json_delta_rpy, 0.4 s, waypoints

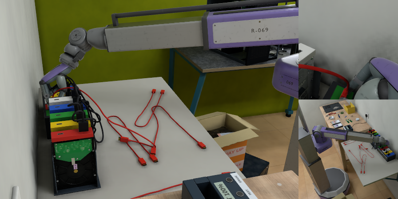R 679 -516 104, 10 36 -93, 96 -29 -1, 0, tips 17 41 122, 16 64 123, 7 33 70, -8 29 64, -17 31 57. Base. Camera 1007 474 604, -52 -74 -43, -82 57 2

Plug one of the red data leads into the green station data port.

{"arm": {"position": {"x": -0.5, "y": 2.8, "z": -10.0}, "rotation": {"roll": 0.0, "pitch": 0.6, "yaw": 0.1}, "thumb": {"thumb_x": 5.0, "thumb_y": 36.5, "thumb_z": -23.8}, "index": {"index_x": 7.7, "index_y": -41.6, "index_z": -20.1}, "middle": {"middle_x": -0.2, "middle_y": -0.1, "middle_z": 0.4}, "ring": {"ring_x": 0.1, "ring_y": 0.6, "ring_z": -1.0}, "little": {"little_x": 0.9, "little_y": 0.1, "little_z": 0.8}}}
